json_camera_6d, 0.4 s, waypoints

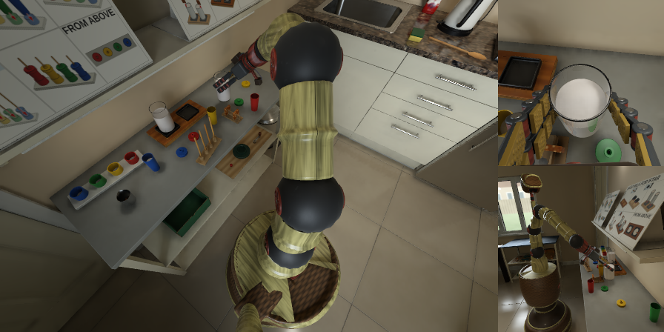R -114 -375 872, -63 9 77, 44 -77 46, 66. Base. Camera 685, 0 -52 -85
{"arm": {"position": [-0.114, -0.375, 0.872], "rotation": [-0.635, -0.631, -0.446, 0.443, -0.770, 0.460], "gripper": 0.066}, "base": [0.000, 0.000, 0.000]}

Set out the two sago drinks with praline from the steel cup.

{"arm": {"position": [-0.245, -0.328, 0.840], "rotation": [-0.633, -0.630, -0.450, 0.438, -0.771, 0.463], "gripper": 0.056}, "base": [0.000, 0.000, 0.000]}
